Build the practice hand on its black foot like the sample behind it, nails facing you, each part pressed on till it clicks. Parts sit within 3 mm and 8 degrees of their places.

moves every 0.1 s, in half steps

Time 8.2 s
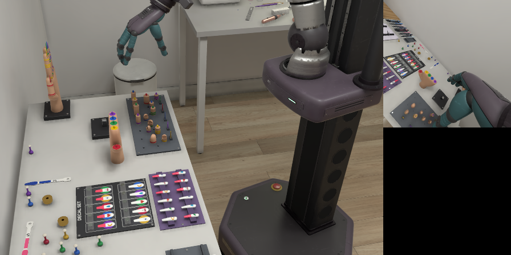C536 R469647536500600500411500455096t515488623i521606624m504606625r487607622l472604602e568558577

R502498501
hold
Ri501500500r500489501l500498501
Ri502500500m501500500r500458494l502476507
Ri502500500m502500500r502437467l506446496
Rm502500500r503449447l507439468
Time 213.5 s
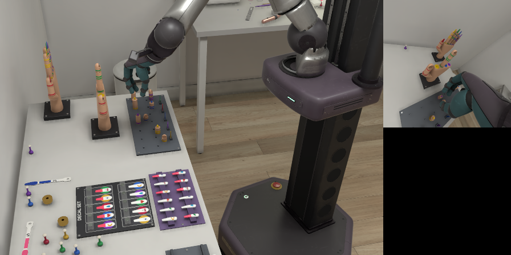C536 R464676535500600500427500568019t515530624i524564625m507564625r490540566l478539560e535570571

R571574481500558500500
R570576482500558500500
R566578484500556500500
R559580484500550500500
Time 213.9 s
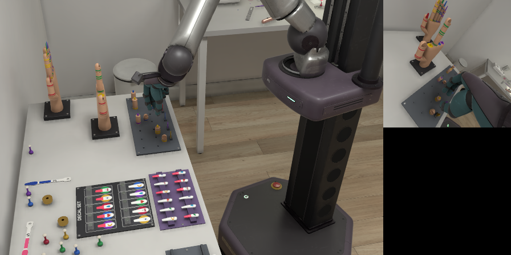C536 R476690532500600500454500589019t515530624i524564625m507564625r490540566l478539560e527576563

R547580487500538500500e449550465
R533576492500526500500e452550474
R520562497500514500500
R510548500
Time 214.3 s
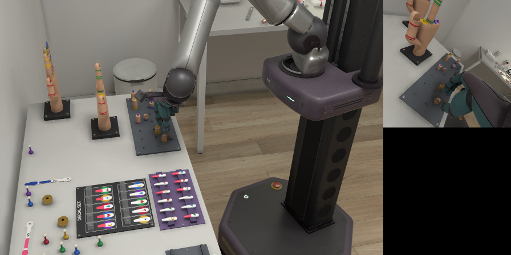C536 R481702531500600500468499595019t515530624i524564625m507564625r490540566l478539560e519584558

R504528501
hold
hold
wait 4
R499498502
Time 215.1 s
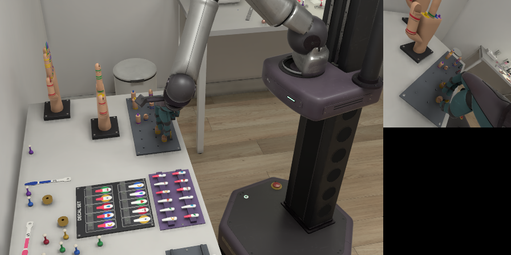C536 R482705531500600500468500595019t515530624i524564625m507564625r490540566l478539560e517586557

hold
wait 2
Rt500501500i500499500m499500500
R502500501t501508498i499496499m499497499r500500499l500500499
Rt500501500i500499500m499500500r500500501l501500500
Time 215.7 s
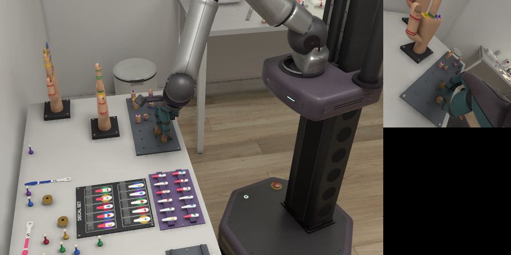C536 R481705531500600500468500595014t516534624i523562625m506562625r490540566l478539559e517586557

Rt501509498i499496499m500496499r500500499l501500499
Rt501514495i499493498m500493497r500500497l501500497
Rt499497501i500500501m500500501r500501500l500500501
Rt499492502i501503501r500500501l500500501
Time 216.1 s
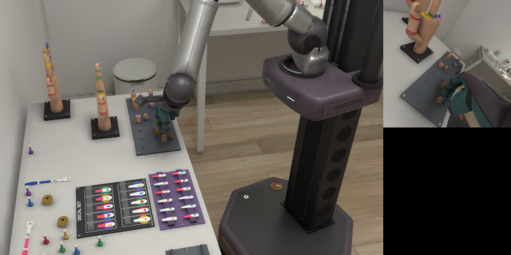C536 R481705531500600500468500595006t516539623i523559625m506559624r490540565l479539559e517587557

hold
Rr500500501
R502500501500508500500
R500504503500520500500
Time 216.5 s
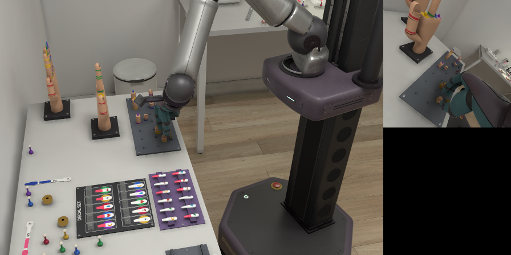C536 R481705531500600500470500595015t515532624i524562625m506562626r490540566l479539559e517587557

R499512502500522500500
R499520502498516499500
R500522500
R502524501
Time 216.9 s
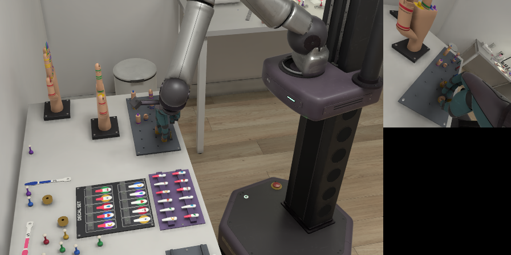C536 R481709531500600500479500598015t515532624i524562625m506562626r490540566l479539559e515590556

R502520501
R502514501
R502508501
Re495508504
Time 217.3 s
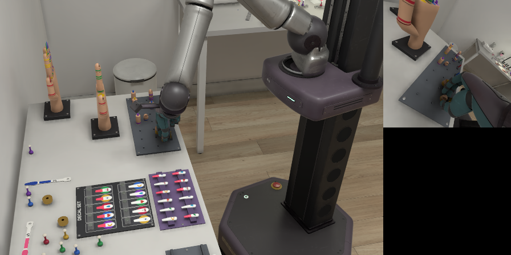C536 R481711531500600500479500598015t515532624i524562625m506562626r490540566l479539559e514591555

hold
hold
hold
Rt500505500i500495500m500495500
hold
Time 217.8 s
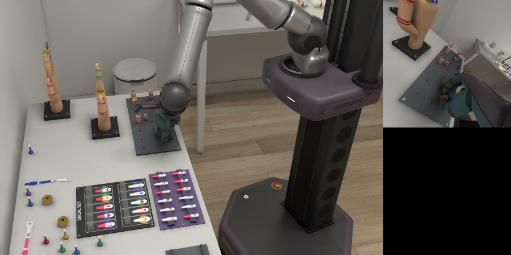C536 R481711531500600500479500598014t515532624i524561625m506561626r490540566l479539559e514592555

Rt500505500i500495500m500494500
Rt500499500i500495500m500499499
Rt500504498i499498499m500498498
R502500501t501509497i499498499m500496498r500500498l500500499
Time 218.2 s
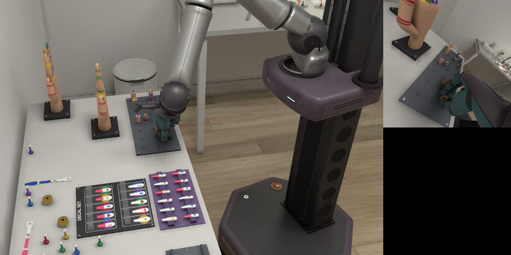C536 R481711531500600500479500598009t515533625i524556626m506558625r490540566l479539559e514592555

Rt501512496i499498498m500495498r500500497l500500497
Rt501509498m500496499
Ri499496499r500500497
Rr500500497l501501498
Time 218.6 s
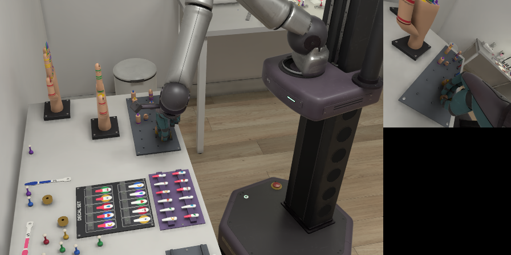C536 R481711531500600500479500598007t515536624i524558625m506558625r490540563l479539557e514592555

Ri499496499m500496498l501501498
Rr500500497l501501498
Rt501509497l500500498
Rr500501497l500500498
Rl500500498
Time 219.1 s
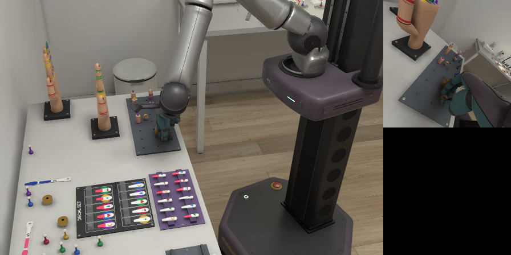C536 R481711531500600500479500598007t515536624i524558625m506558625r491541558l479540553e514592555

R502496501i499495498m500495498r500501498l500501498
R502492501t501509497r499501498
R502486501
R502482501t501510497r499501499l500501499
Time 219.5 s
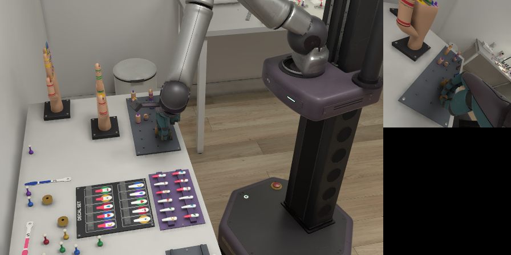C536 R481710531500600500479500598007t515536624i524557625m506558625r490542556l478541551e514591556

R499476504500496500500r500502499
R497470510500492500500
R491466518500484500500
R486466532500472500500t501511497
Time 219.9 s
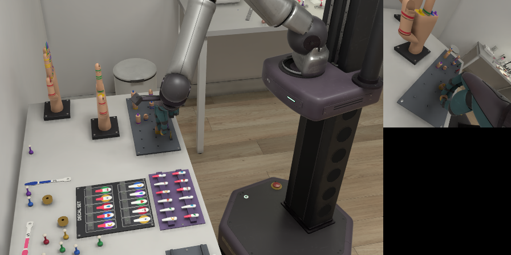C536 R480705532500600500473500596007t515536624i524557625m506558625r490543556l478542551e517587557

R480470540500464500500e526466539
R480476545500462500500e526470542
R482486539500468500500e519480534
R487498528500476500500e511490523
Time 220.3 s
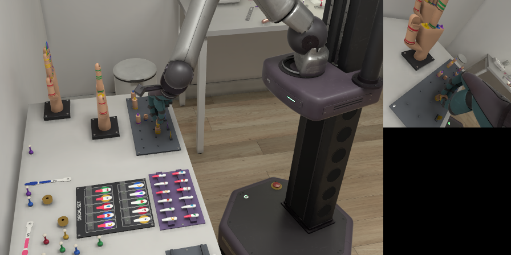C536 R477701539501600500453501588006t515536624i524557625m506558625r490543556l478542551e521582564

R493506517500486500500
hold
hold
hold
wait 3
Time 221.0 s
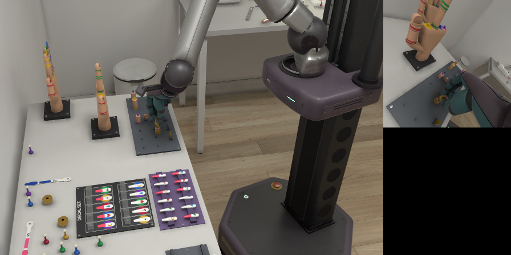C536 R476702541501600500449501586006t515536624i524557625m506558625r490543556l478542551e521582565

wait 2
R503500500
R503504500
R503508500
R502510501
R502510501
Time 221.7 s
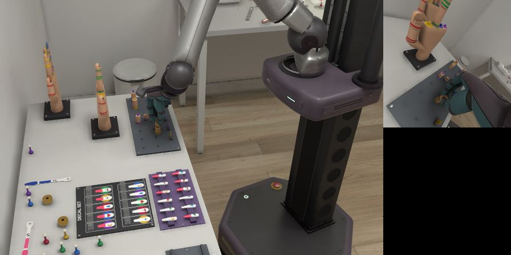C536 R476704541501600500450501586006t515536624i524558625m506558625r490543556l478542551e521583565

hold
hold
hold
R500508500497498498500t501513495i499494498m499493497
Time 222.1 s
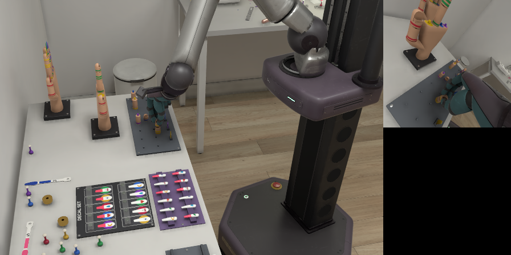C536 R476704541501600500450500586006t515536624i524558625m506558625r490543556l478542551e521583565

R500514500495498494500t502521491i498490496m499490495r500499501l500499501
R500520500t502524490i498488496m499489495
R501522498
R504522498i498488495r500501499
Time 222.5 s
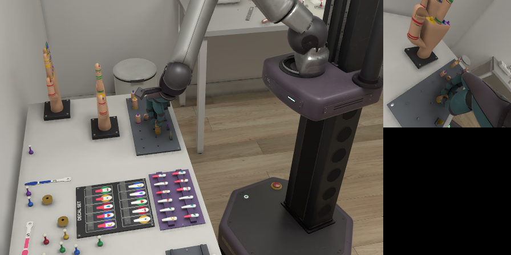C536 R475706541503600498449503586005t515537624i524557625m505557625r490542557l478541552e520584565

Rt503523490l501501499
R504516498
Ri497490496m501488495
hold
hold
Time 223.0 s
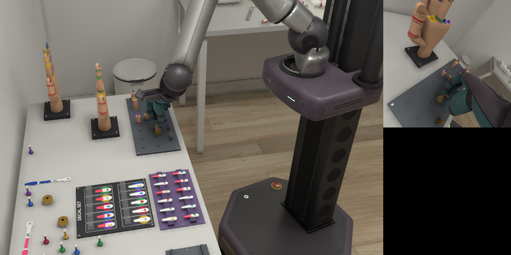C536 R476706541503600498449503586005t515537623i525557625m506558625r490543556l478542551e519584565

hold
R501508498
R500504500
R500500500
hold
R502500501
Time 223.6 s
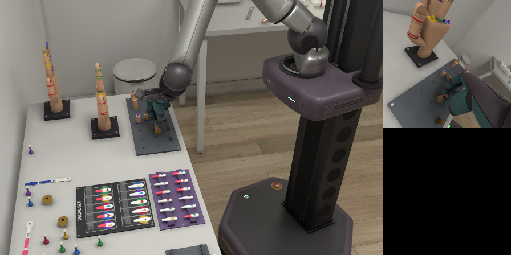C536 R476706540503600498449503586005t515538623i525557625m507558626r490543556l478542551e520584565

R502500501
hold
hold
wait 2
Rt502519493i497491497m499488494
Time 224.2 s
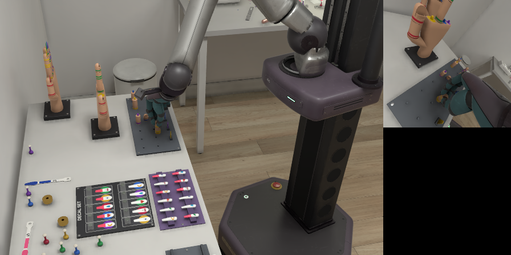C536 R476706541503600498449504586005t515538623i525557625m507558626r490543556l478542551e520584565

R500498500t502516494i497492497m499490495
R500492500t502514495i498493497
R502488501t502513496i498493498m499491496
R502482501t502511496m499492496
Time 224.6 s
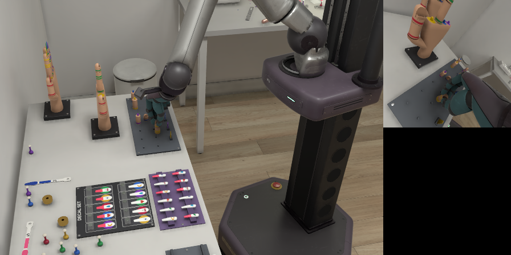C536 R476705540504600498449504586006t515537624i525558625m506558626r490543556l478542551e520583565

R500478503i498493498
R496480509500492500500t501510497m500493497e511490516
R490484520500482500500
R482486534500472500500i498494498
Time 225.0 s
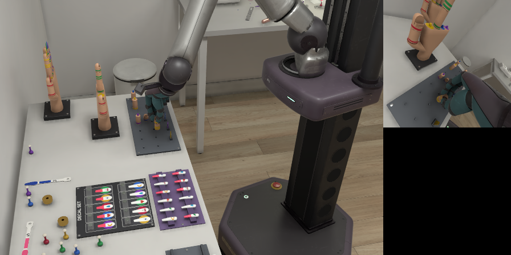C536 R475702542504600498445504584006t515537624i524558626m506558625r490543556l478542551e522581568

R476484547499464502500m500494497
R470482555500454503500
R465478564500446503500t501510497
R463476567500442503500e540476557
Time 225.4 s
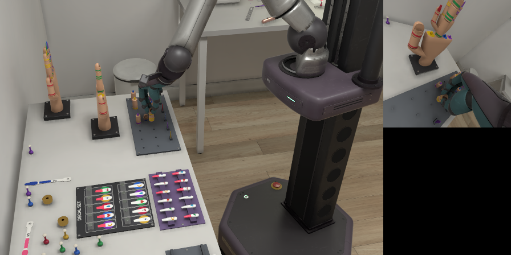C536 R470699551503600499426503567006t515537624i524558626m506558625r490543556l478542551e528577574

R462476569500440503500e542480561
R461476570500440503500e540484560
R461476570502442501500e538488553
R462476569502444501500
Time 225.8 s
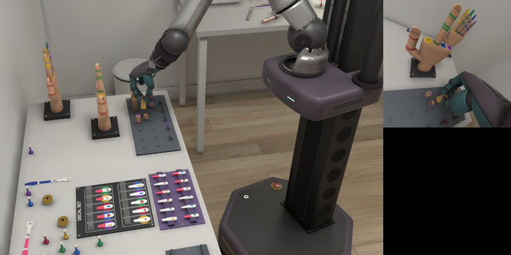C536 R462695563503600500407503537006t515537624i524558626m506558625r490543556l478542551e535574584

R465478564500446500500
R471482556499452502500
R476488547500460503500
R482498534500472503500
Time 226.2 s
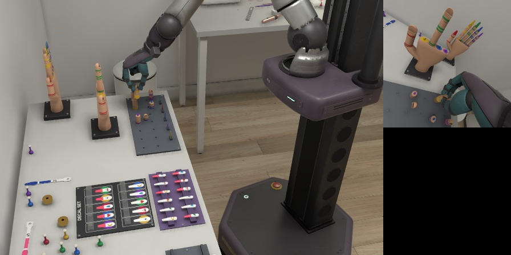C536 R457692573503600501400503508006t515537624i524558626m506558625r490543556l478542551e539574591

R488506523502482501500t500510497
R493506512500490500500
hold
hold
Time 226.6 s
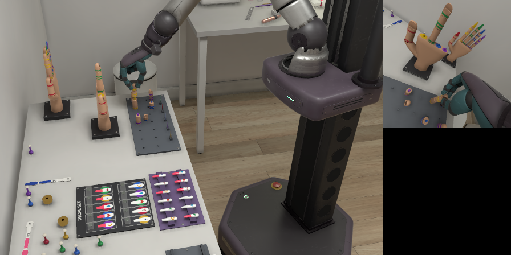C536 R455693576502600501400502499006t515537624i524558626m506558625r490543556l478542551e538576595

hold
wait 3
R504498498
hold
hold
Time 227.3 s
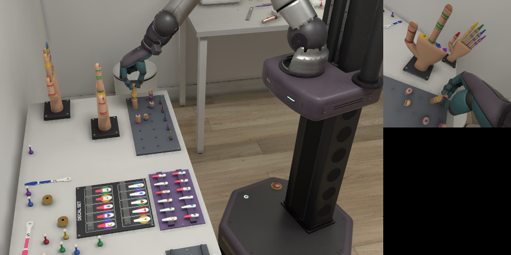C536 R455693576502600501400502499006t515537624i524558626m506558625r490543556l478542551e539576595

hold
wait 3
R501500498
R502502497
R502504497
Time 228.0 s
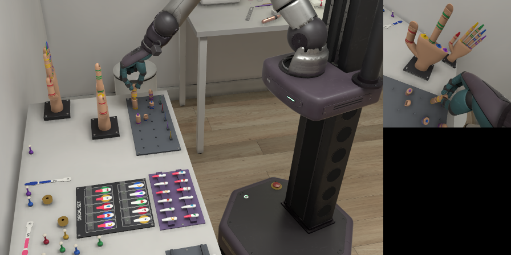C536 R455694575502600501400502499006t515537624i524558626m506558625r490543556l478542551e538576595

R503508500
R503510500
R503510500
hold
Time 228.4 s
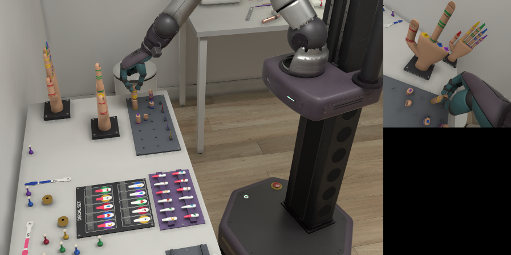C536 R455695575502600502400502499006t515537624i524558625m506558625r490543556l478542551e537576594

hold
Rt500510497m500495498
hold
hold
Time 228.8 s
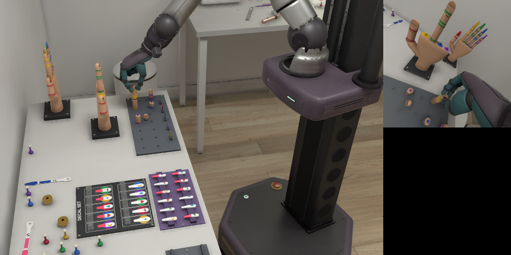C536 R455695575502600501400502499006t515537624i524558625m506558625r490543556l478542551e537576594

hold
R502508504499500494500t501516494i498491497m500492497r500500501l500499501
R499514504497498490500t502523490i498488495m500489495e489514512
R500520503496498492500m500488495e485514507
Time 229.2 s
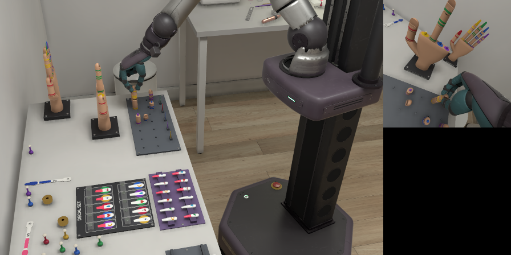C536 R454695575505600501400505499005t514538624i524556625m506558625r490543556l478541551e537577595

R503524502r499500500e484510498
R509524502498500496500l500501499e486508492
R507522500t504523491m499487494e487506491
R507522500e489506492
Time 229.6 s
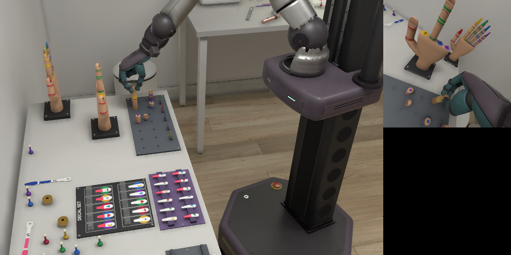C536 R454696575505600500400505498004t513538623i525555624m506559625r489543556l478542551e536577594

Re491506496
hold
hold
R509524502t506526489i497489496m500486494r500500499
R509528502t506526488m500485493
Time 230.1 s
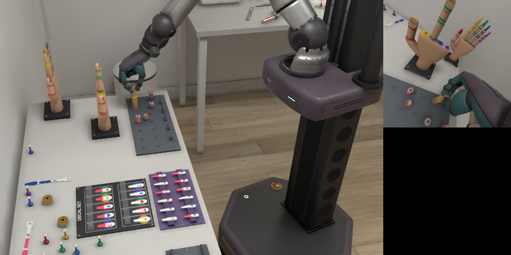C536 R455697575505600500400505498004t513538623i525555624m506559625r489543556l478542551e535577594

Ri497488495
hold
hold
R504514501
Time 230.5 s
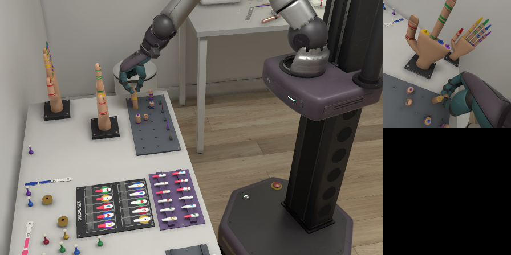C536 R455697575505600500400505499004t513538623i525555624m507559625r490543556l478542550e535577593

R504506501t505525489i496490495m498485493
R503502500
R502498501t505524490i496490496m498486493
hold
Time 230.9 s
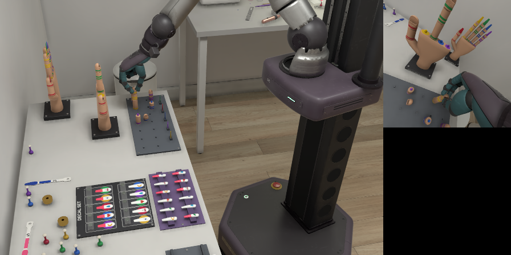C536 R455697575506600500400506498004t512538623i524556624m505559626r490543556l478542550e536578595

hold
Rt505522491
hold
hold
Rt502511496i499494498m501493497
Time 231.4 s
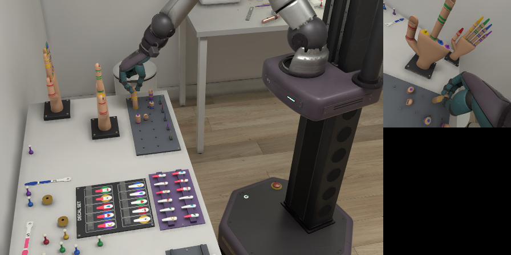C536 R455697575506600499400506499005t513538623i524556625m505559626r490543556l478542550e536578595

R503500500t500501500i500501500m500500501
Rt500498500i500502500m500502500
Rt500497500i500504500m499504500
Rt500497499i500504500m499504499
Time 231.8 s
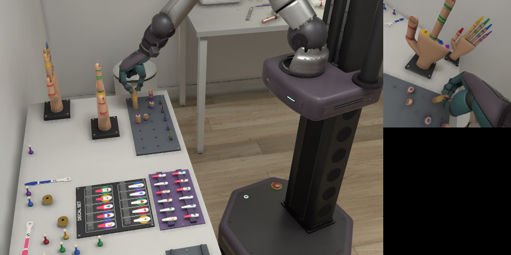C536 R455697575507600499400507499010t512536623i524559625m505561626r490543556l478542550e536578595

Rt500497500
Rt501497500i500502500m501501499r500498502l501498502
Rt502497501m502500500r500499504l500499503
Ri500501500r500498507l501498506
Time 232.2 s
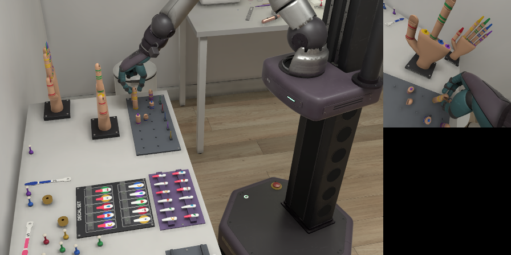C536 R455697575507600499400507499016t513532623i524562625m505564625r490542558l478541552e536578595

Rl501498505
Rt501499501r500500504l500500502
Rr500500502l500500502
Ri500501501r500500502
Rr500500502l501499503
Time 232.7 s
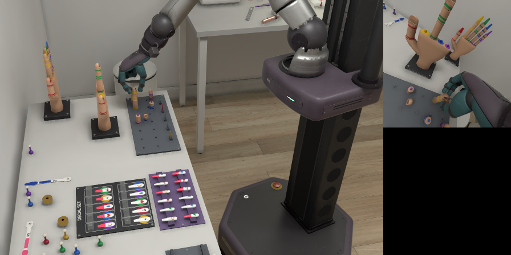C536 R455697575507600499400507499019t515530625i524564625m506564626r490541564l478540558e536578595

Rr500500502l501500502
R502496501501496506500r500499501
R502496501501492508500l500500501
R503496500500488510500
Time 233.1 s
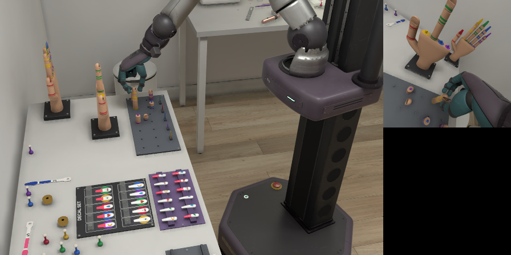C536 R454697576504600500400504496019t515530625i524564626m506564626r490540566l479539560e536577593

R504494498500486510500e495480446
R503494500
hold
hold
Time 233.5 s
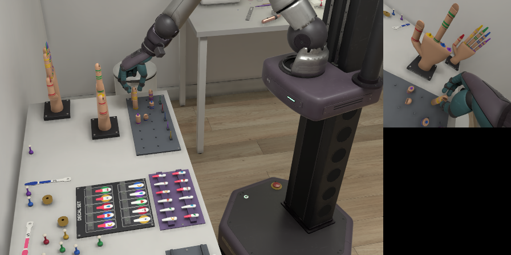C536 R454696575500600500400500490019t515530625i524564626m506564626r490540566l478539560e535574587

hold
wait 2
Rt500506500i500493500m500495500
hold
Rt500506500i500493500m500494500
